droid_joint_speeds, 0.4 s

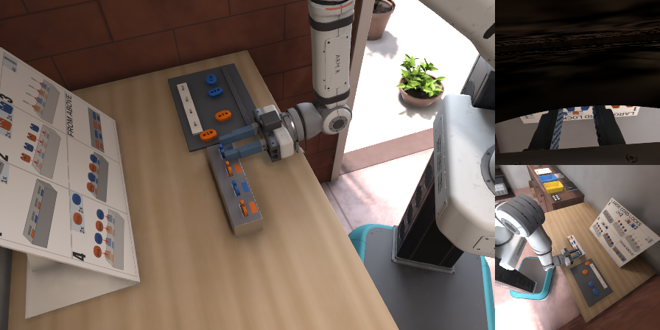R joints 112 61 125 125 89 -6, 41 -525 57, 54 -84 -9, 84 54 -1, 31. Torso joints 501. Base. Camera 542 -318 664, -60 -20 -78, -26 97 -5

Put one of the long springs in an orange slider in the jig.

[0.15, -0.33, 0.10, -0.36, -0.32, 0.05, 0.88, 0.000, 0.000, 0.000, 0.000]
